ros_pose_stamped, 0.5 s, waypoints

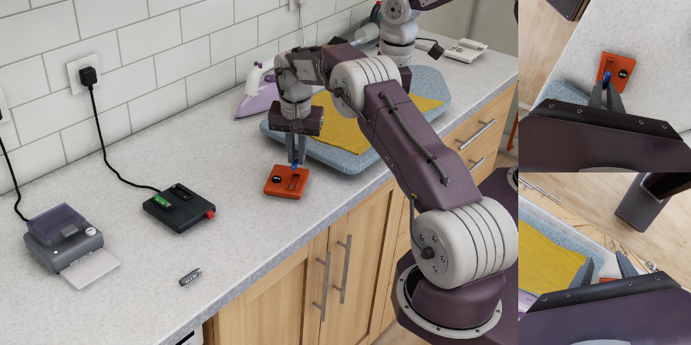R 419 -200 183, 0 0 -100, -72 70 0, 50. L 560 -69 90, 11 -20 -97, 88 47 0, 13. Camera -137 796 829, 56 -59 -58, -73 -69 0
right_pose: {position: {x: 0.4190, y: -0.2001, z: 0.1830}, orientation: {x: -0.388, y: 0.922, z: 0.002, w: 0.001}}
right_gripper: {position: 0.0496}
left_pose: {position: {x: 0.5599, y: -0.0690, z: 0.0897}, orientation: {x: 0.511, y: 0.852, z: -0.058, w: 0.097}}
left_gripper: {position: 0.0127}

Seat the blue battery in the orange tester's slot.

right_pose: {position: {x: 0.4189, y: -0.2001, z: 0.1830}, orientation: {x: -0.388, y: 0.922, z: 0.002, w: 0.001}}
left_pose: {position: {x: 0.5576, y: -0.0637, z: 0.0681}, orientation: {x: 0.514, y: 0.850, z: -0.059, w: 0.096}}
left_gripper: {position: 0.0089}
